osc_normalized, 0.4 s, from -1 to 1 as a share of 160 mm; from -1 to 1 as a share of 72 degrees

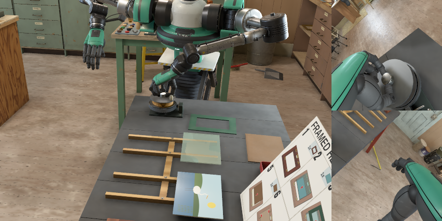R 415 -283 164, 0 0 -100, 97 26 1, 96, tips 15 -31 111, 21 125 111, 4 126 113, -13 126 109, -29 121 88. L 453 2 67, -2 1 -100, -15 99 1, 10, tips 18 -30 106, 18 -63 108, 6 -45 62, -10 -43 56, -22 -42 51. Base. Camera 1649 354 644, -86 -24 -45, -28 96 3

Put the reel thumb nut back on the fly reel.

[0.000, 0.000, 0.000, 0.000, 0.000, 0.000, -1.00, 0.000, 0.000, 0.000, 0.000, 0.000, 0.000, 0.000, 0.000, 0.000, 0.000, 0.000, 0.000, 0.000, 0.000, 0.000, -0.006, -0.021, 0.004, -0.004, 0.000, -0.620, 1.00, 0.000, 0.000, 0.000, 0.000, 0.000, 0.000, 0.000, 0.000, 0.000, 0.000, 0.000, 0.000, 0.000, 0.000, 0.000, 0.000, 0.000, 0.000]
